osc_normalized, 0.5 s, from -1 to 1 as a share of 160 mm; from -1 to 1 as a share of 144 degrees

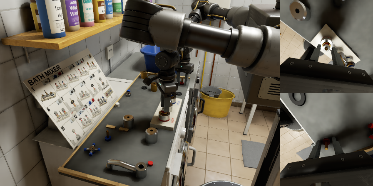R 387 -325 877, 0 0 -100, 96 -27 0, 38. L 408 86 945, 0 0 -100, 50 -87 0, 36. Base. Camera 274 831 1407, 27 -84 -47, -95 -31 -1

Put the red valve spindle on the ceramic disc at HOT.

[-0.002, 0.003, -0.004, 0.000, 0.000, 0.000, 0.74, 0.286, 0.272, 0.109, 0.000, 0.000, 0.000, 0.26, 0.000, 0.000, 0.000]
